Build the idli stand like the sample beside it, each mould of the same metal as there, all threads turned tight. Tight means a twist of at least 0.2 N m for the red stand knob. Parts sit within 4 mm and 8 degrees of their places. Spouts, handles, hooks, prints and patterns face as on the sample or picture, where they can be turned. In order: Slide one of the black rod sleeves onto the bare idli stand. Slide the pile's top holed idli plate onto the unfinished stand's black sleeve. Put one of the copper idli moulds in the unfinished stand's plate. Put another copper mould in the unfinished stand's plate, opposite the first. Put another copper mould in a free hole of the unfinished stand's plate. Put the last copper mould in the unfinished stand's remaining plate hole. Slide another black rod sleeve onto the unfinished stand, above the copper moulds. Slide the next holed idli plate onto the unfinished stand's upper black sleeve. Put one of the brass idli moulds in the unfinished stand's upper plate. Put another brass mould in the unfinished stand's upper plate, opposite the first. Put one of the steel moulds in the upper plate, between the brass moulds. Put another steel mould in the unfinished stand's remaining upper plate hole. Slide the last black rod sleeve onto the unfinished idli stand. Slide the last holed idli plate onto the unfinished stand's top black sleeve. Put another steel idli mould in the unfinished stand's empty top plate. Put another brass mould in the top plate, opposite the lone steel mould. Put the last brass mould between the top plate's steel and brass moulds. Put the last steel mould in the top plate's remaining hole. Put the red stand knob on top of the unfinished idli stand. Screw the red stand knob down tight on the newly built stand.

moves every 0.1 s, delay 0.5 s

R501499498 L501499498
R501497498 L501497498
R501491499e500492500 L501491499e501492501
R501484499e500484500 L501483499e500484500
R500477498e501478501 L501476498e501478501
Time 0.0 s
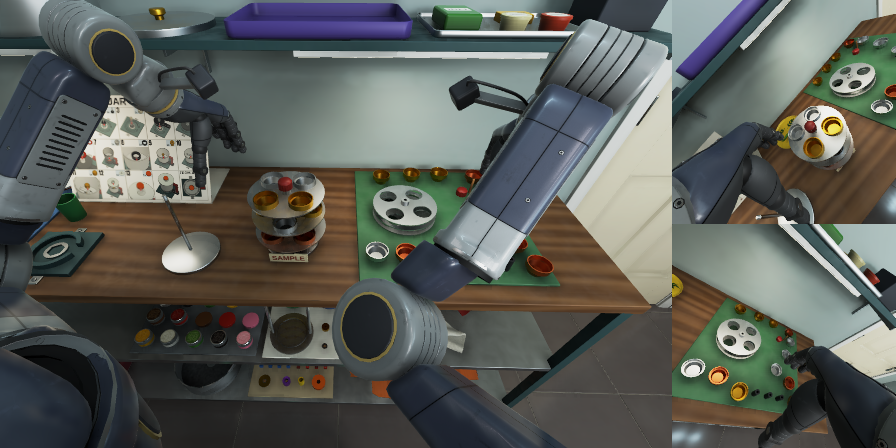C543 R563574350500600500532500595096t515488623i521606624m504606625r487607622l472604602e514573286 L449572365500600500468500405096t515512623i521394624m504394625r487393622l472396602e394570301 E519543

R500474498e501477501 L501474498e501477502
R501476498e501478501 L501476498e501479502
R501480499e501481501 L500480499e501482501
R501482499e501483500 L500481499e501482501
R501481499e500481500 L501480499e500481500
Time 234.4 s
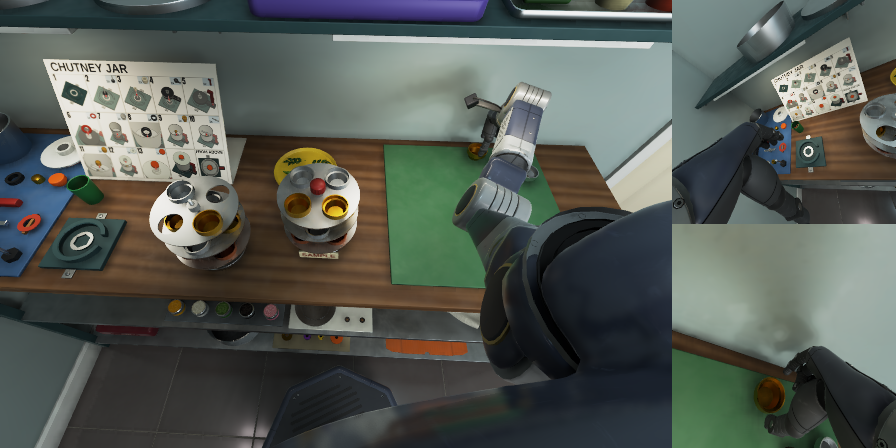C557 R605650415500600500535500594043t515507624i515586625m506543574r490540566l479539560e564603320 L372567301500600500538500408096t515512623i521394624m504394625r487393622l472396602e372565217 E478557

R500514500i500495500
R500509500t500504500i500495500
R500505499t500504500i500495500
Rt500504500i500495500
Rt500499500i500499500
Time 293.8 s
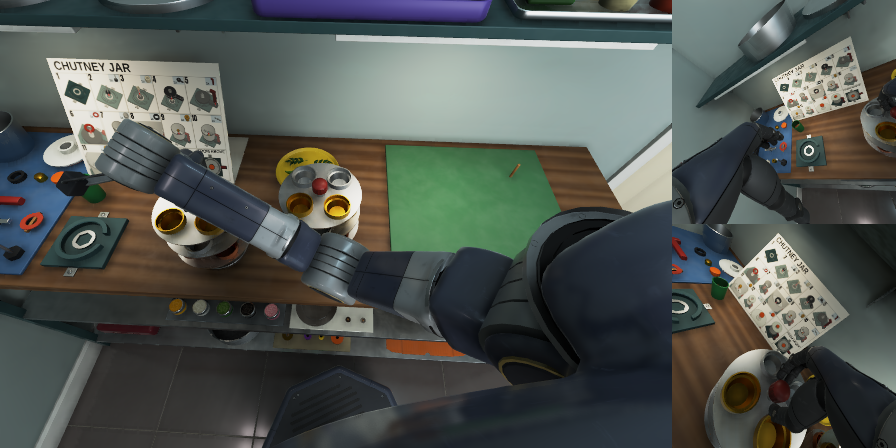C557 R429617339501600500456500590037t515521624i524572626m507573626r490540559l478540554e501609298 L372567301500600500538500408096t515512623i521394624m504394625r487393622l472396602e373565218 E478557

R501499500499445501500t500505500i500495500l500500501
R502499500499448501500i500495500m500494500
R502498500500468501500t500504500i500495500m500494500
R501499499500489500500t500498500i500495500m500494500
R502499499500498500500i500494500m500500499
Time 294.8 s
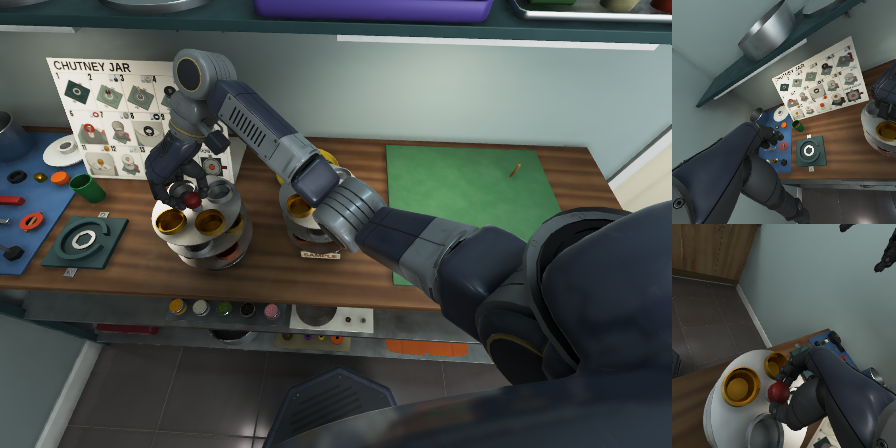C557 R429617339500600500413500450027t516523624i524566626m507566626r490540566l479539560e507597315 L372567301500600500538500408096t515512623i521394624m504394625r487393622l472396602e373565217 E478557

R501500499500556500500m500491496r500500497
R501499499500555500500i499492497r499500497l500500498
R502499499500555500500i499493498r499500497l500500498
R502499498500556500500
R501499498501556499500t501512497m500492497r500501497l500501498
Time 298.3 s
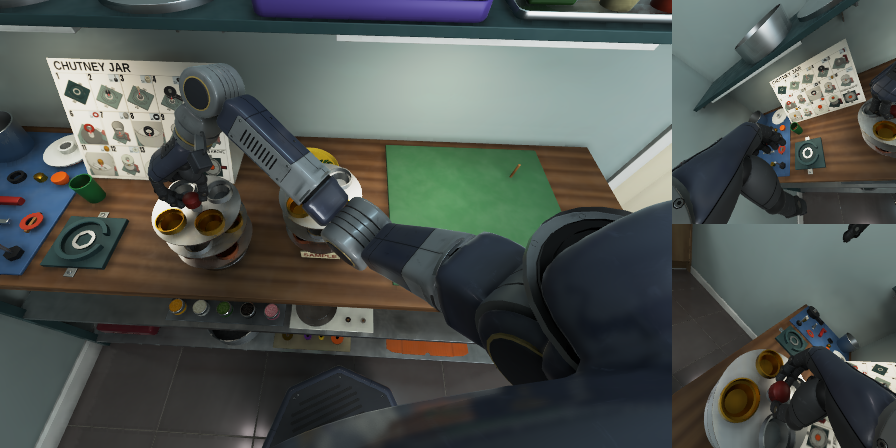C557 R429617339500600500400500492025t515526624i524566625m506566625r490540563l479539557e509604311 L374570301499600503534503406079t515501624i521408626m504406625r488405622l472404607e373568216 E478557

R502499499500556500500 L516524497508511501500t500491500i500506500m500511500r500511500l500510500
R501499499500556499500 L516524497508512501500t500492500i500506500m500505500r500505500l500504500
R501499499500556499500r499501499l500501499 L516524497508512500500t500497500m500503500r500503500l500504500
R501499499500552499500t501510498i499494499m500494498 L516524498508512500500i500502500l500502500
R502499498501533499500t500504499i500498499m500498499r500500499 L516525498508512500500t500495499i500504499m500503499
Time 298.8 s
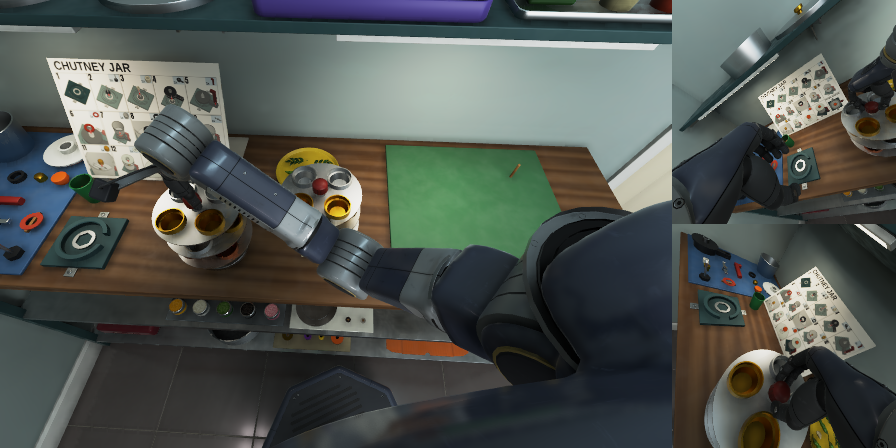C557 R429617340500600499442500581025t514526624i524566625m507566625r491540559l479540553e507611301 L380580301498599514517515403041t515482624i521426626m504425625r488425622l473423609e378583211 E478557

R502499498501508500500t500499500i500501500m500501500r501499500l500499501 L515525497507511500500t500498500i500501500m500501500
R502499499500479500500t500498500i500502500m500502500 L516524497507511499500e529527494
R502500499499456500500t501497500i500503500m500503500r500500501e529527511 L516524498508512499500e530524495
R502500499500446500500t500496500i500504500m500504500 L516524498508512498500i500499500
R501499499500444500500i500505500m500505500r500499502l501499503 L516524499508512498500
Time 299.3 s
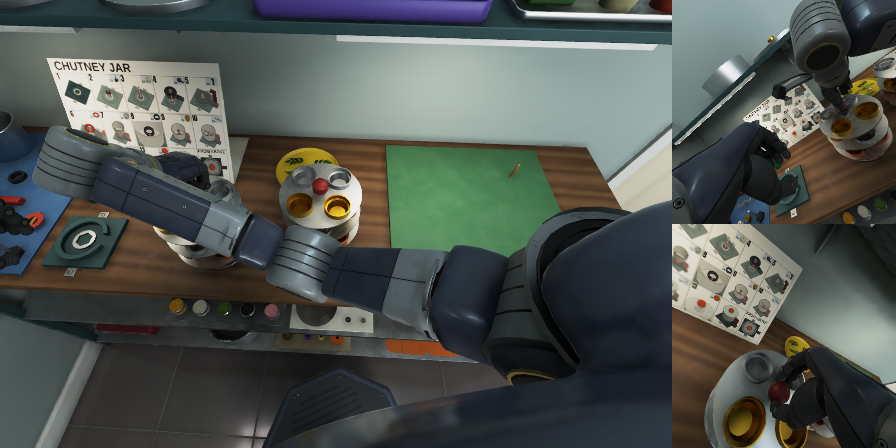C557 R429617340500600500535500594025t515526624i524566626m507566626r490542557l479541552e490599295 L388594300501595530495530405026t515475625i521433626m504433625r488433622l472431609e390603204 E478557

R501500499500445500500r499501504l501499504 L515525501508511498500
R501500500500445500500r499500504l500500502 L515525503508511497500
R501499500500444500500r500499504l500500502 L516524504508511496500
R501499500500444501500i499500500r500498503l500500502 L517523505508510497500
R502499500499445501500r500499503 L517521507508508497500
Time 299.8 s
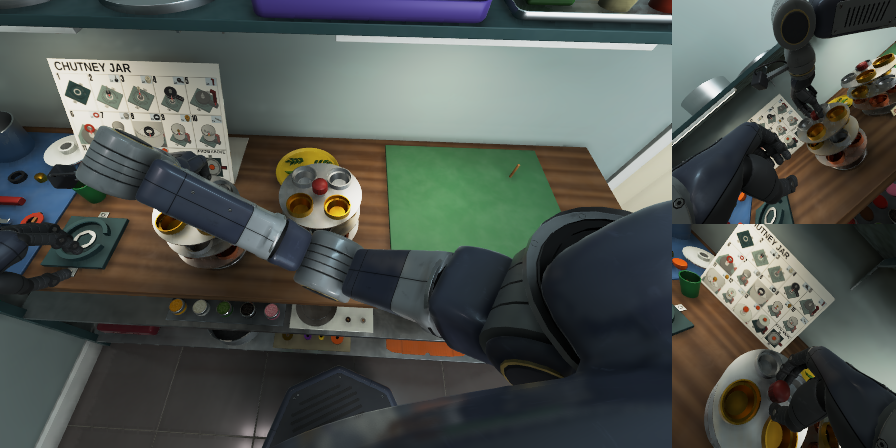C557 R429618340500600500476500597034t515521624i524571626m507571626r491541558l478540553e498607298 L396607300512590542476544413023t515473625i521434626m504434625r488433622l472431609e407618202 E478557

R502499500499445500500t500504500i500495500m500495500r500501503l500500503 L516519510508507496500
R501499500499444500500t500505500i500494500m500494500 L514515512507506496500
R501499500499448501500t500505500i500494500m500494500 L512511512505503497500e503502505
R501498500500468501500t500504500i500494500m500494500 L510507511504501498500
Rt500501500i500494500m500494500 L509504510504501498500
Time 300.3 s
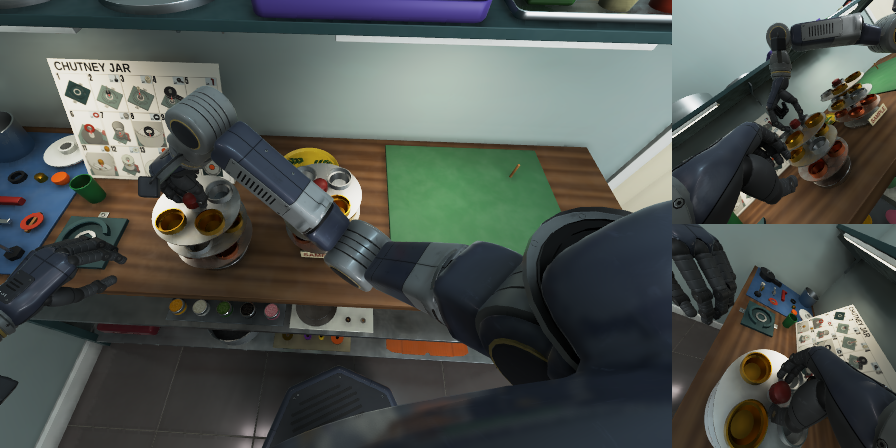C557 R429618339500600501404500528038t515520624i524573626m507574626r490539564l479539557e510611305 L405621303526581552463558427024t515473625i521434626m504434625r488433622l472431609e422627206 E478557

R502499498500498500500t500503499i500498499m500498499 L508502508503501498500
R503499499500503500500t500510498i499497499m499497498r500500498l501500498 L506501506502500499500
R503500499500523500500t501516496i499495498m499495497r500500497 L505501504
R502500499500544500500i499494498m500494497l501500497 L504500503501500500500
R502499499500554500500t502515496i499492498m500492497r500500497
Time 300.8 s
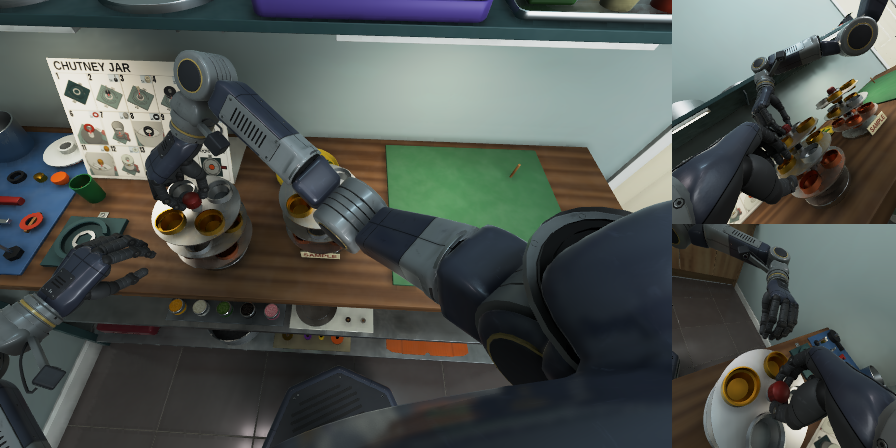C557 R429617339500600500413500450027t516524625i524566626m507566626r490540566l478539560e507597315 L412627309535573559462568437024t515473625i521434626m504434625r488433622l472431609e428630209 E478557

R501499499500556500500r500500497l501500497
R501499499500556500500t503513497r500500497
R501499499500555500500r500500497l500500498
R501499499501555500500r500500497l500500498
R501499499501556500500
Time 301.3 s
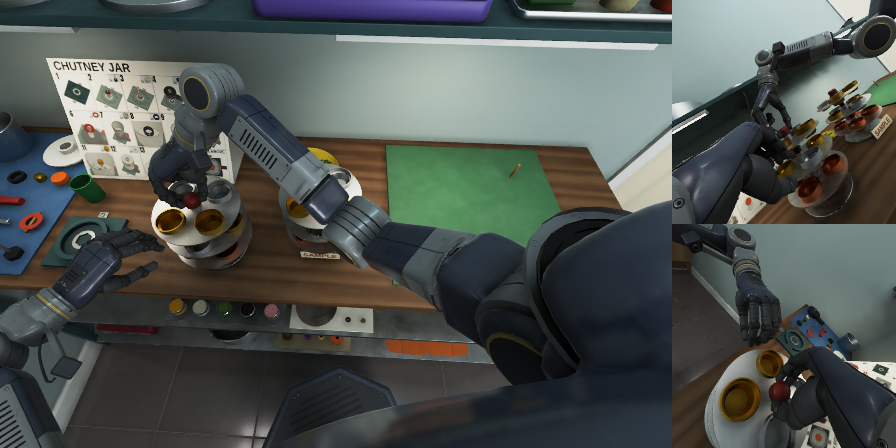C557 R429618339500600500400500491024t514527624i524566625m506567625r490540563l479539557e510604311 L414628313536571561463571439024t515473625i521434626m504434625r488433622l472431609e429630210 E478557

R501499499500556499500r499501498l500501498
R501499499500556499500
R501499499500556499500
R502498499500552499500t502511497i499494498m500494498r500501499
R502498498501533499500t501504499i500498499m500498499r501500500
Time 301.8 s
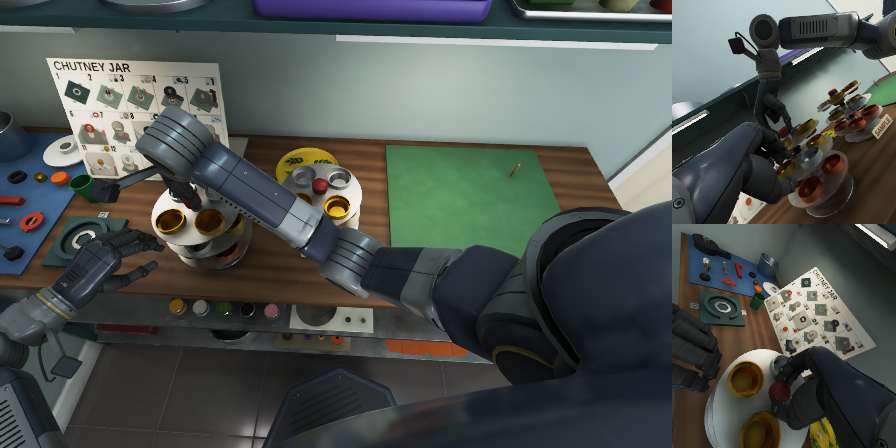C557 R429618340500600500442500581024t515527624i524565626m506566625r491540559l479539553e508611302 L414628313536571561463571439024t515473625i521434626m504434625r488433622l472431609e429630211 E478557

R502499498501508499500t500499500i500501500m500501500
R502499499500479500500t500498500i500502500m500502500r500499501
R502499499499456500500t500497500i500503500m500503500
R502499499500446500500t500496500i500504500m500504500e536529513
R501500499500445500500t500496500i499506500m500505500r500500502l500499503
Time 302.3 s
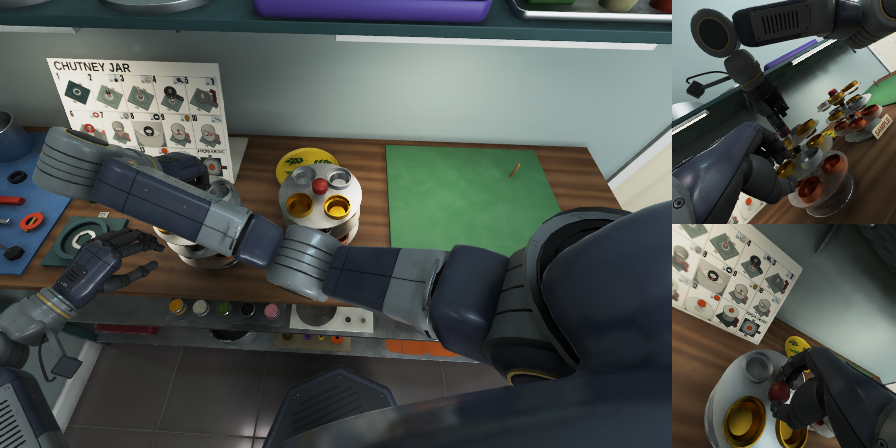C557 R429618340500600500535500594025t515526624i524565625m506566625r490541557l479540552e490599295 L414628313536571561463571439024t515473625i521434626m504434625r488433622l472431609e429630211 E478557

R501500499500445500500i499504500r500501505
R501499500500444500500l500501504
R501499500500444500500r500500504l500500504
R502499500499445501500r500499503l500500504
R502500500499445501500r500500502l500499503
